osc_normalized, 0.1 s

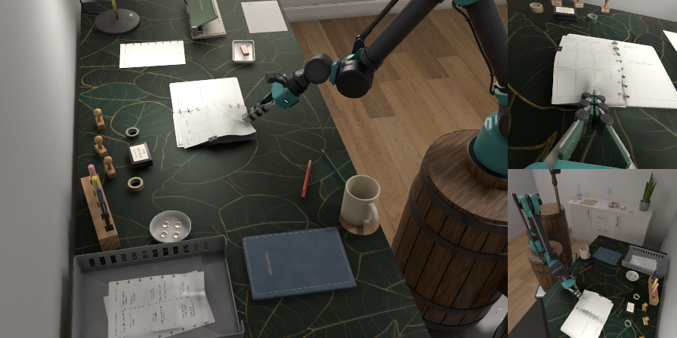R 788 402 29, 46 59 -67, 78 -62 0, 0. Camera -154 1241 1109, 51 -47 -72, -66 -75 3

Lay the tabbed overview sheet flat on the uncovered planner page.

[0.000, 0.000, 0.000, 0.000, 0.000, 0.000, 1.00]
